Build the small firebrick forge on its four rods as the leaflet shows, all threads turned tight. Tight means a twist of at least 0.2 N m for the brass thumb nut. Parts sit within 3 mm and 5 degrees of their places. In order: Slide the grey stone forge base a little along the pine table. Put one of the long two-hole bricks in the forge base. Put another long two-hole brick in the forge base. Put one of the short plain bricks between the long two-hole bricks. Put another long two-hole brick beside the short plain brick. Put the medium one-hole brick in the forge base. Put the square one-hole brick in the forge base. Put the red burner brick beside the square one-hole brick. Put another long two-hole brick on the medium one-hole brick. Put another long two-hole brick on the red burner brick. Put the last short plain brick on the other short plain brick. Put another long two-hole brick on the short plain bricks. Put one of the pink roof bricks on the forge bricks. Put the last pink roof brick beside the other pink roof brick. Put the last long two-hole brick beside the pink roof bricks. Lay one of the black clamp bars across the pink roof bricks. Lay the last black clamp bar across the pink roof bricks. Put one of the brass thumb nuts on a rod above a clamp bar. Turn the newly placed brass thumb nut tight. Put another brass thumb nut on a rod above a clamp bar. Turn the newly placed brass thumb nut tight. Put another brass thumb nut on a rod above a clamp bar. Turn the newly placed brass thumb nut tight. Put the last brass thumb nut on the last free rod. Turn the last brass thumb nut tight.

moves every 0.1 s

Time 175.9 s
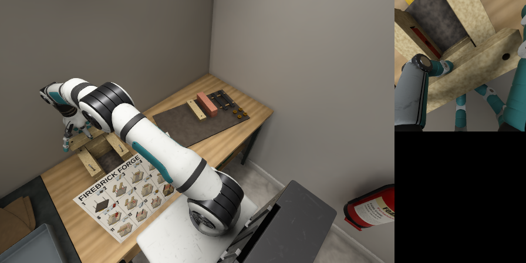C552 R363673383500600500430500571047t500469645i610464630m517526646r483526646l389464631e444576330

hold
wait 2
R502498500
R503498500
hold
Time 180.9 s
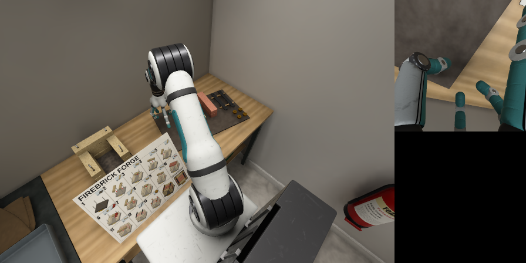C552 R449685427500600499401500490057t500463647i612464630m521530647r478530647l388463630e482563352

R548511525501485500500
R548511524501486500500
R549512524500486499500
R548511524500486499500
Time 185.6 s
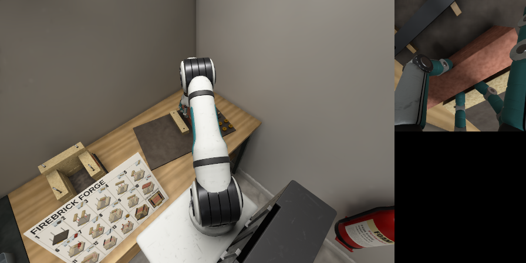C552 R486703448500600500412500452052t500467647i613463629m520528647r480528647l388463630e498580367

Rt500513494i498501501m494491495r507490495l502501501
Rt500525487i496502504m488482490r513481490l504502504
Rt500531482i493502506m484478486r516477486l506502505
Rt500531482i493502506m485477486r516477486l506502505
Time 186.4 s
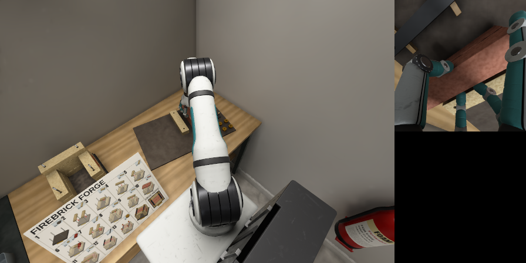C552 R486704447500600500412500452047t500469646i601467639m517527646r482527646l399467639e498580366

Rm486475486
Ri497501502r514474485l506502504
Rt500531482i498501501
hold
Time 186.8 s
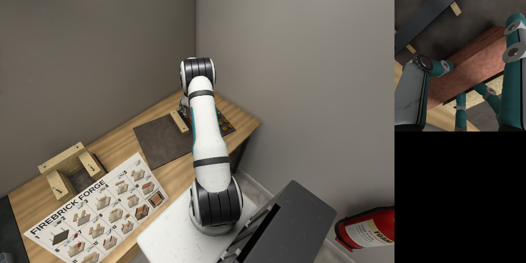C552 R486704447500600500412500452047t500469646i598467641m517527646r482527646l403468641e498580366

hold
Ri511496491l487496490
Ri516495487l485496489
Ri516495487l484496487
Ri508498493l490497491
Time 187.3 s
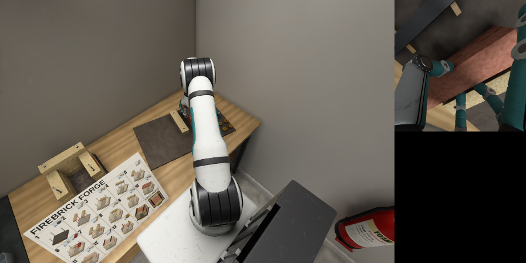C552 R486704447500600500412500452047t500469646i611463630m517527646r482527646l390464632e498580366

Ri501500500l498499498
Ri497501503
Rl502500502
hold
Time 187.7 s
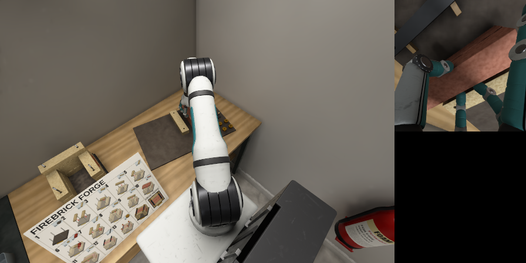C552 R486704447500600500412500452047t500469646i611463630m517527646r482527646l388463630e498580366

hold
R497484496500499500500
R493471493500497500500
R481466485501492500500
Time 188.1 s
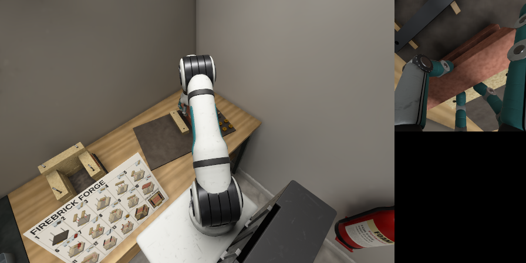C552 R485698446500600500413500450047t500469646i610463631m517527646r482527646l389463631e498575364

R469472475500488500500
R461479469500486500500
R458486467500484500500
R458489467500483500500
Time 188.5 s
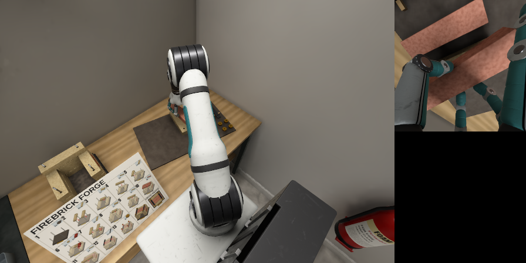C552 R470689435500600501425500434047t500469646i610463631m517527646r482527646l389463631e491565356

R458489467499484500500
R458489467499484500500
R458489467500484500500
R458489468500484500500
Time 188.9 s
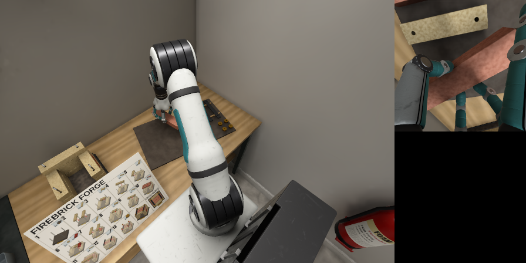C552 R452685421500600500443500418047t500469646i610463631m517527646r482527646l389463631e483558348

R458489467500484500500
R458489467499483501500
R458489468499483501500
R459490468500484500500
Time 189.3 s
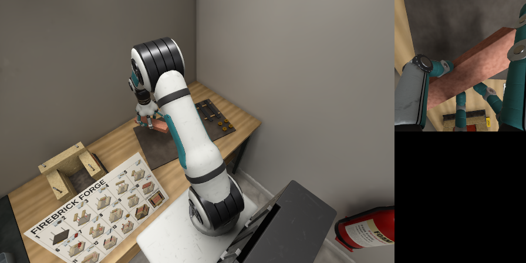C552 R433681408500600500465500406047t500469646i610463631m517527646r482527646l389463631e476554341

R459490468500484500500
R458489468500484501500
R458489468500484501500
R459489467500484500500
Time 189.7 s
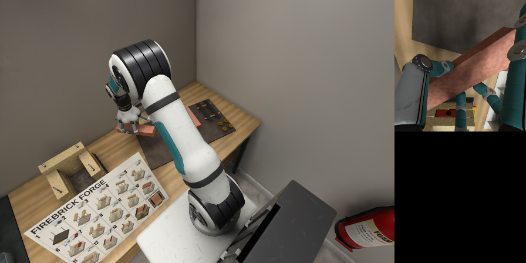C552 R415678394500600501489501401047t500469646i610463631m517527646r482527646l389463631e469553333

R459489467499484500500
R459489468499484500500
R459489468500484501500
R459489469500483501500
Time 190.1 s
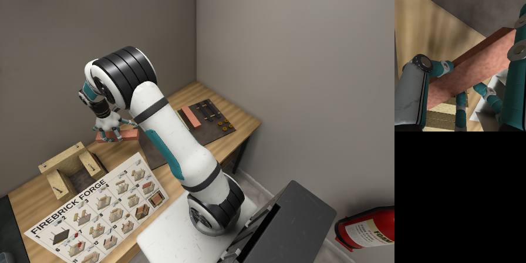C552 R397674380500600500513500401047t500469646i610463631m517527646r482527646l389463631e462553327

R459489468500483500500
R459490468500484500500
R459489468499484501500
R460489469499484501500
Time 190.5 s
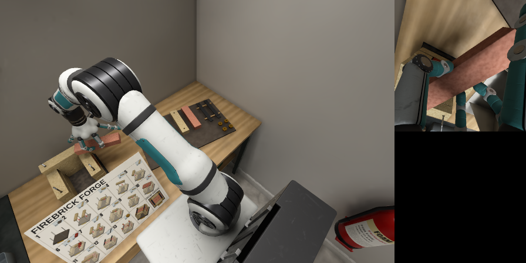C552 R378670367500600500537500407047t500469646i610463631m517527646r482527646l389463631e454556321

R460489469500484501500
R459489468500484500500
R459490468500484500500
R460496469500484501500
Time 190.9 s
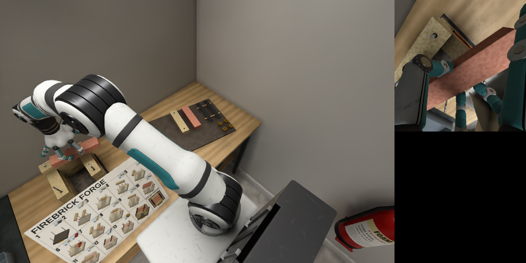C552 R360666353501600500558500419047t500469646i610463631m517527646r482527646l389463631e446562315

R464503472500485501500
R476513481499490500500
R489519491
R498514497500499501500
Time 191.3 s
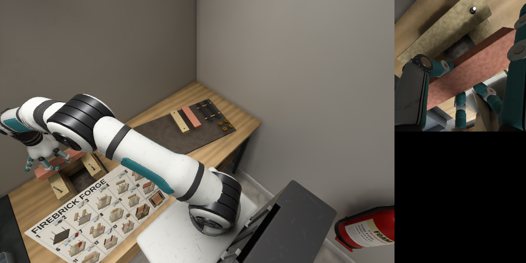C552 R349671345501600500570499428047t500469646i610463631m517527646r482527646l389463631e439571313

hold
hold
hold
hold
hold
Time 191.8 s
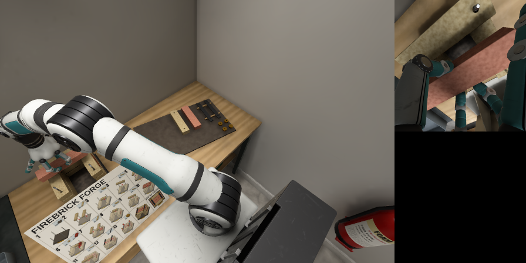C552 R349673345500600500570500429047t500469646i610463631m517527646r482527646l389463631e438571313

R503498501
R503499502
hold
hold
hold
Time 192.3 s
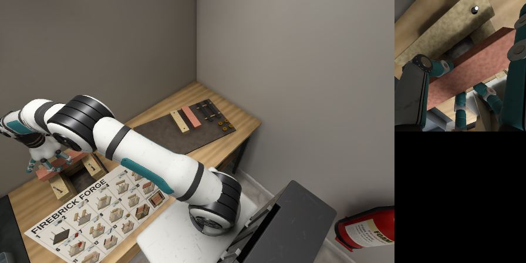C552 R349673345500600500570500428047t500469646i610463631m517527646r482527646l389463631e438571313

R502501500
R503504500
R503508500
R502510500
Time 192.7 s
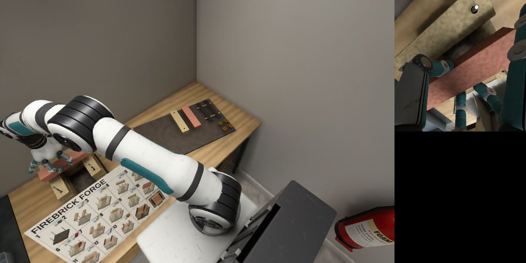C552 R349675345500600500570500429047t500469646i610463631m517527646r482527646l389463631e438572313

R501512500
R501513500
R502514499
R502512499
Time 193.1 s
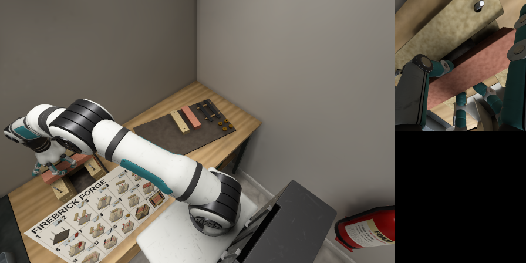C552 R349682345500600500570500428047t500469646i610463631m517527646r482527646l389463631e437575314

R502507500
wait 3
Rt500517492m493487494r508486494
Rt500501500m500499500r500499500
Rt500499500m500501500r500501500
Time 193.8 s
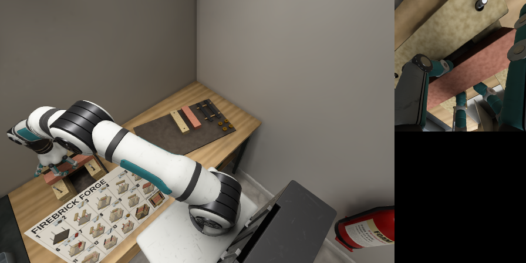C552 R349684345500600500570500428048t500469646i610463631m517527646r482527646l389463631e436576314

Rm500501500r500501500
Rt500500499r499500500
Rm501500500r499500500
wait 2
R502498499503499503500
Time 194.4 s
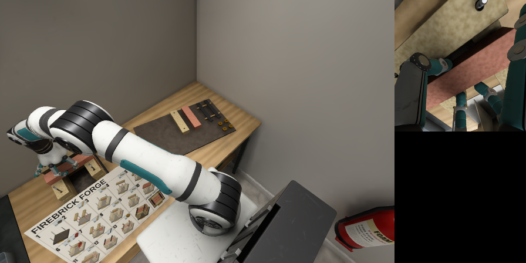C552 R349684345500600501570501429052t500466646i610463631m518529646r481529646l389463631e436576314

R503497498506499506500t500502500
R503496498508500508500
R503497498508500509500t500502499
R503497498509500509500t500502499
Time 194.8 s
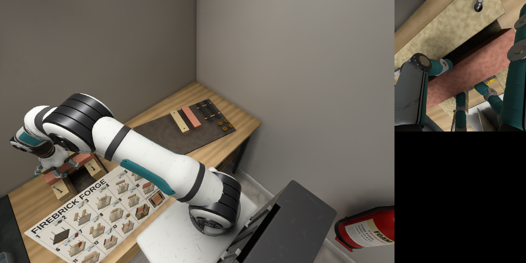C552 R349683345488599512569517430052t500467646i610463631m519529646r481529647l389463631e439568311

R503497499508500508500t500502499
R500497502505500505500t500501500
R496498505502500502500t500499501
R494499507
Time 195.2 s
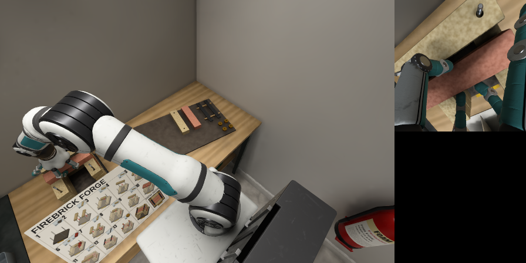C552 R348682346482597518568526431051t500468646i610463631m519529646r480529647l389463631e441565309

R494499508
hold
R500498502r500499499
hold
hold
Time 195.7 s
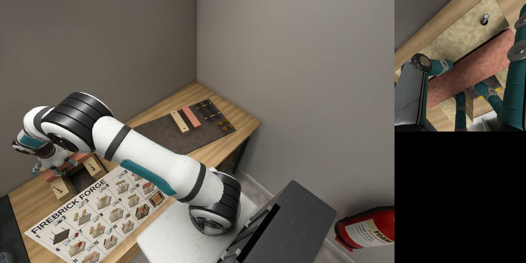C552 R347682348482597518568526431052t500467646i610463631m519529646r481528646l389463631e440567310

R503485498t500499500r500501500
R506472498500501500500t500498500m501501500
R514464505500504500500i501500499r499501501l499500499
R523468515499508499500t500498500i502500498m502501500r498501501
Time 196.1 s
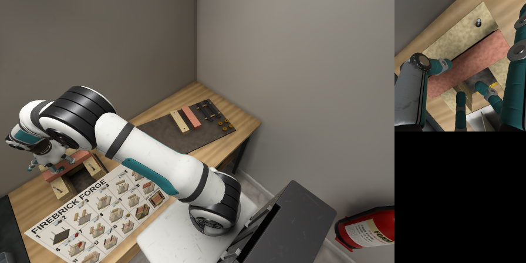C552 R349673348483597519566526430054t500465646i610463631m519529646r480529646l389463631e444561309

R533484524498512499500t500498500l498500498
R541501529498515499500i503499497m502500500
R545509532498516498500i504499496l496499497
R545509532498517498500
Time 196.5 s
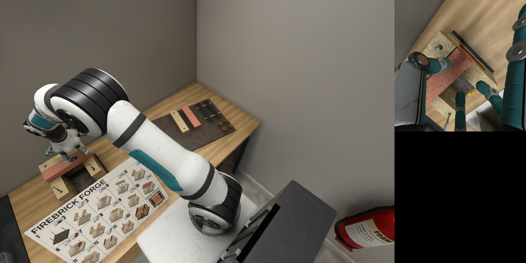C552 R365671360488597519551522417057t500463646i610464632m521530646r479529647l390464632e451555313

R544509531498517499500l497500497
R544509531498517499500l499500499
R545509532498516499500
R545510532498516499500
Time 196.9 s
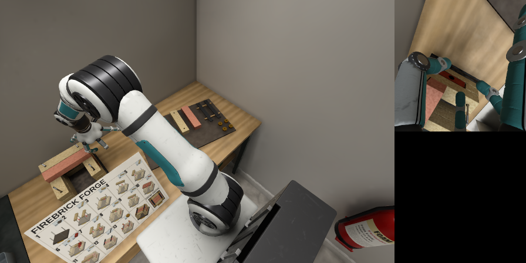C552 R383675373494598518529519406057t500463646i610464632m522530646r479529647l387463629e457553320

R545509532498516499500
R544509531498517499500
R544509531498517499500
R544509532498516500500
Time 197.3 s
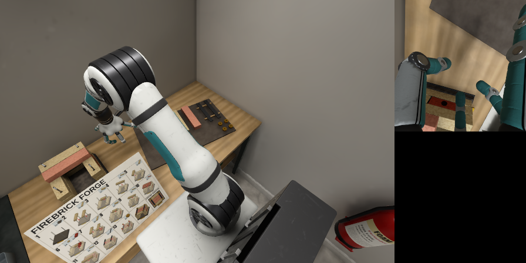C552 R402680386499599515505515401057t500463646i610464632m522530646r479530647l387463629e463552327

R545509532498516500500
R545510532498517500500
R544510532498517500500
R544509532498516500500
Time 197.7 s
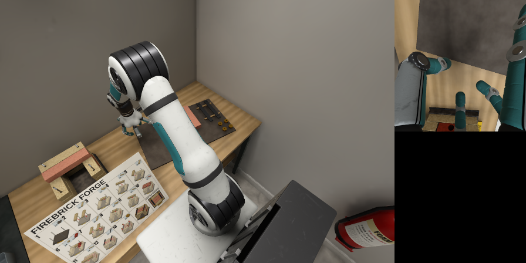C552 R421685400502599512481512403057t500463646i610464632m522530646r479530647l387463629e469554335

R545509532498516500500
R545509531498516500500
R545510531498517501500
R544509531499517501500
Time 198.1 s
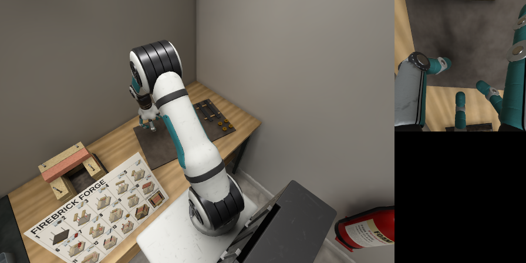C552 R440689414503600507457508410057t500463646i610464632m522530646r479530647l387463629e476557344

R544510531499516501500
R544509532499516501500
R545510531498516501500
R544509531498517501500
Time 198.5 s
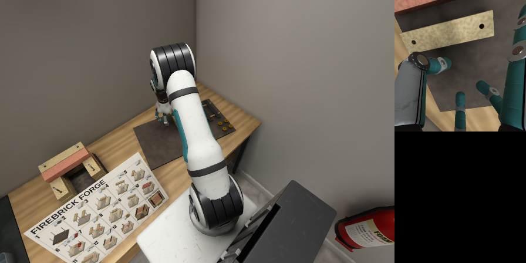C552 R458693427503600504437505423057t500463646i610464632m522530646r479530647l387463629e484563353

R544509531499517501500
R544509531499516501500
R544510531499516501500
R542510529499516502500
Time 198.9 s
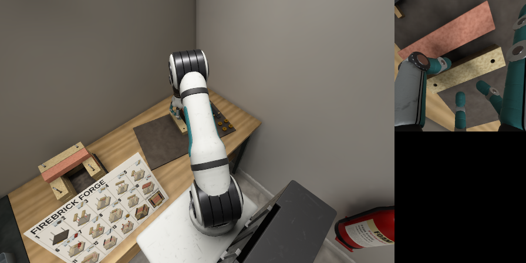C552 R477698440501600501420502440057t500463646i610464632m522530646r479530647l387463629e493572362

R533512522500512501500
R521512514500508501500
R509508506
R503502501
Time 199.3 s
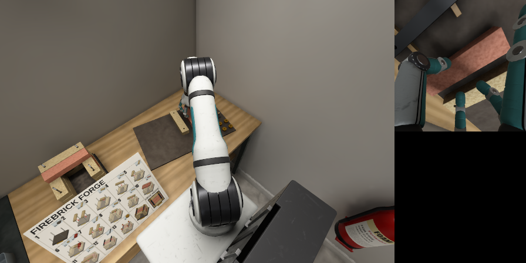C552 R487703447499600499412499452057t500463646i610464632m522530646r479529647l387463629e499579366

hold
hold
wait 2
R499499498
R498498497
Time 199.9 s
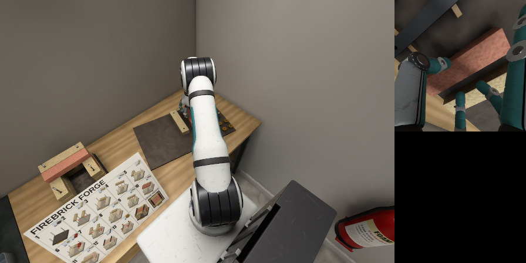C552 R487703448500600500413500451057t500463646i610464632m522530646r479529647l387463629e499579366

hold
hold
hold
R500509500
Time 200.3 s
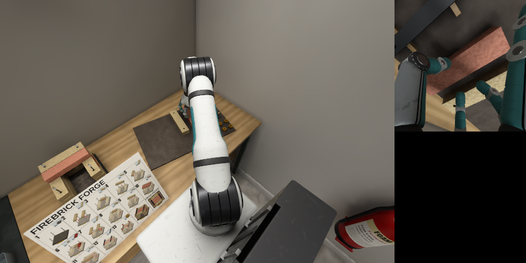C552 R487703447500600500413500451057t500463646i610464632m522530646r479529647l387463629e498579366

R500518500
R500521499
R500517499
R500509498
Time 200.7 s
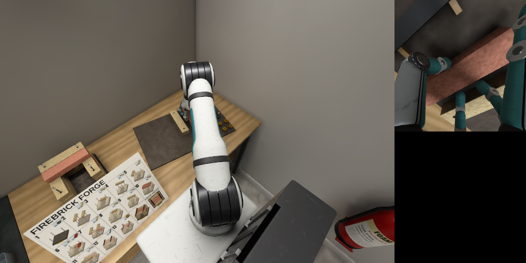C552 R486711447500600500413500451057t500463646i610464632m522530646r479529647l387463629e498584368

hold
R500499499
hold
Rt500501500i503499497m499499500r501498500
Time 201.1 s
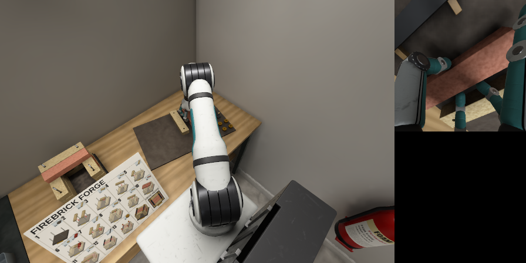C552 R486712447500600500413500451057t500463646i610464632m522530646r479529647l387463629e498585369

Rt500504500m497497500r503496500
Rr503496500
Rt500504500m497496500r503496500
Rt500499500m499499500r500500499
Rt500512495i501500499m494491496r507490495l502501502
Rt500525487i498501502m488482490r513481489l506502505
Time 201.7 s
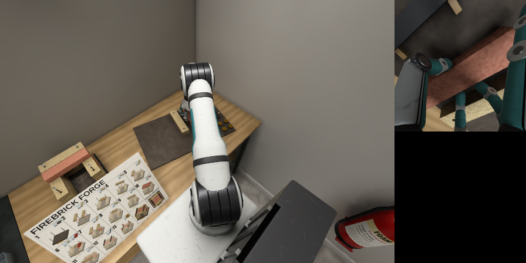C552 R486712447500600500413500451050t500466646i610464631m519527646r481527646l387463629e498585369

Rt500534481i495502504m483476485r518475485
Rt500532481i494502505r516476485l506502505
Rt500531482i494502505m485477486r515475485l506502505
Ri494502505l506502505
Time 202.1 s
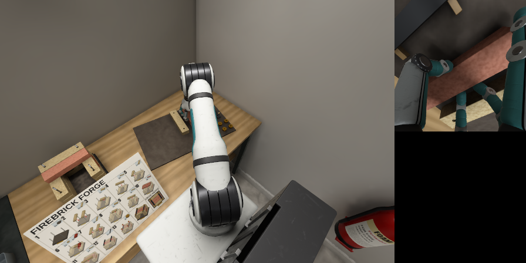C552 R486712447500600500413500451046t500468645i605466636m517526645r484526646l394466634e498585369

Rm486476486r514475485l506502504
Rl506502504
Rl507502504
hold
R501497499m487476486r513474485l507502504
hold
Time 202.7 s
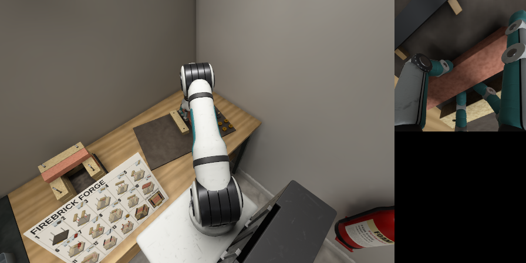C552 R486712447500600500413500451046t500468645i601467639m517526645r484526646l401467640e498585369

Rl506503504
hold
Rl506503504
hold
Ri508497493r512474485l487496490
Ri513496489
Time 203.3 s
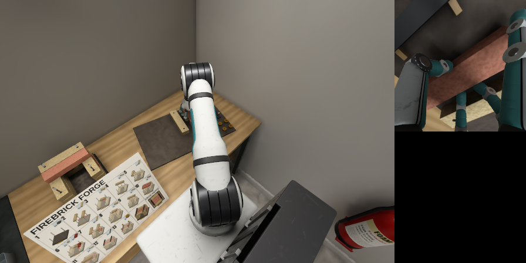C552 R487712447500600500413500451046t500468645i604465637m517526645r483526646l400466639e498585369

Ri514496488m487476486l484497488
Ri507498494l488497490
Ri500500501l495499496
Ri497501503l500499499
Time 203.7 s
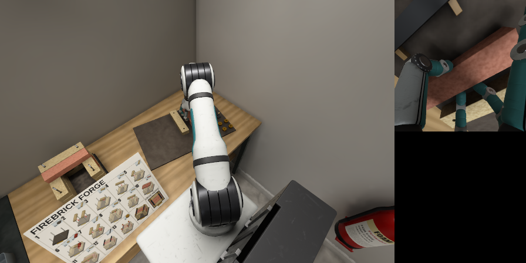C552 R487712447500600500413500451046t500468645i613463629m517526645r483526646l387463628e498585369

Ri497501503l502500502
hold
hold
hold
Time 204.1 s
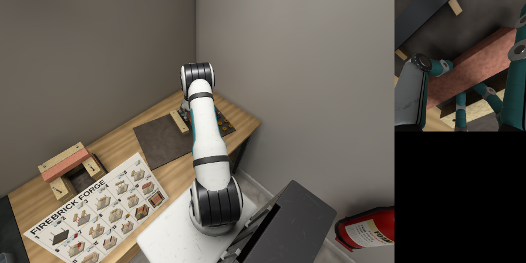C552 R487712447500600500413500451046t500468645i611464631m517526645r483526646l388463630e498585369

R498483497
R495468494500498500500
R487457488500495500500
R478457479500491500500
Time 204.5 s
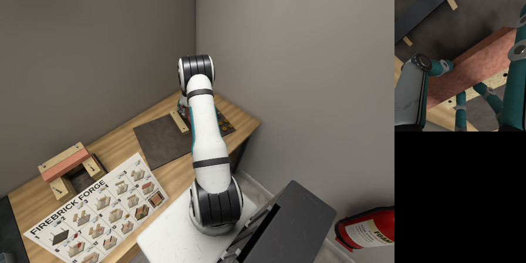C552 R483699444500600500415500447046t500468645i611464631m517526645r483525646l388463630e497577365

R469464472500487500500
R463475466500485499500
R460483464500484499500
R459485463500483500500
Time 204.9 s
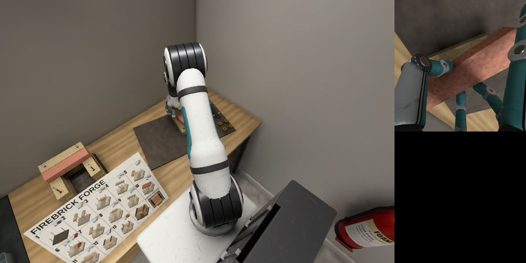C552 R467689430501600501429501429046t500468645i611464631m517526645r483525646l388463630e491563355

R459486463499483501500
R460486463499483500500
R460487463500483500500
R459487463500483500500
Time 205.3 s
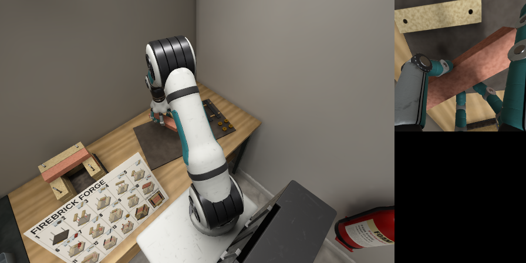C552 R449684415500600501449501414046t500468645i611464631m517526645r483525646l388463630e483555346

R459486464499483501500
R459486464499483501500
R460486463500483500500
R460486463500483500500
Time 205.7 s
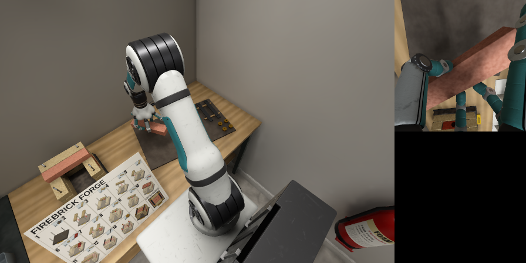C552 R431679399501600501473501404046t500468645i611464631m517526645r483526646l388463630e477550336

R460487464499483500500
R460486465499483501500
R460486464500483501500
R460486464500483501500
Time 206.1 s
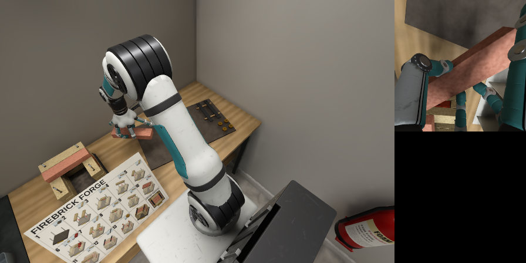C552 R414673384500600501498501400046t500468645i611464631m517526645r483526646l388463630e471548328

R460487464500483500500
R460487464499484500500
R460486464499484500500
R460486464500483501500
